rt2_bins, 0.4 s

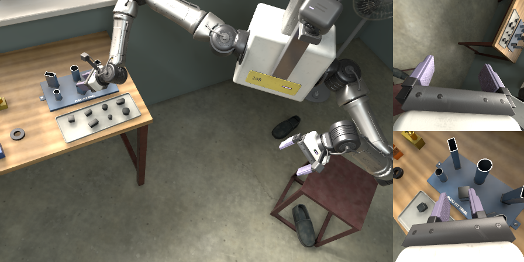R 215 -736 103, -1 -78 -62, -100 1 0, 40. L 426 82 318, 17 -54 -83, -51 -77 39, 94. Camera 968 -264 1175, -53 2 -85, -22 96 16

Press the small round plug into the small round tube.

0 150 182 117 130 128 153 137 128 128 128 128 128 128 0
